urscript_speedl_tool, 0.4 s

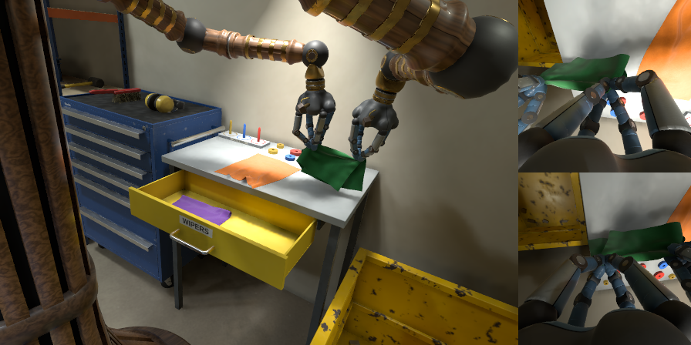R 349 323 916, -9 98 16, -21 -17 96, 0, tips 0 -10 179, 8 0 180, 0 10 180, -12 3 178. L 221 323 995, 17 99 -1, -96 16 -23, 9, tips 0 25 175, 8 13 182, 0 -4 181, -11 5 180. Base. Camera 1342, 3 41 91, 100 -8 0

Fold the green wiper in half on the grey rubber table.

speedl(in_tool([-0.039, 0.065, 0.017, 0.00, 0.00, 0.00]), a=5) # right
rq_move(255) # right
set_thumb([0.000, 0.000, 0.000]) # right
set_index([0.000, 0.000, 0.000]) # right
set_middle([0.000, 0.000, 0.000]) # right
set_ring([0.000, 0.000, 0.000]) # right
speedl(in_tool([-0.067, -0.038, 0.012, 0.01, 0.00, 0.00]), a=5) # left
rq_move(255) # left
set_thumb([0.000, 0.000, 0.000]) # left
set_index([0.000, 0.000, 0.000]) # left
set_middle([0.000, 0.000, 0.000]) # left
set_ring([0.000, 0.000, 0.000]) # left
set_base([0.000, 0.000, 0.000])
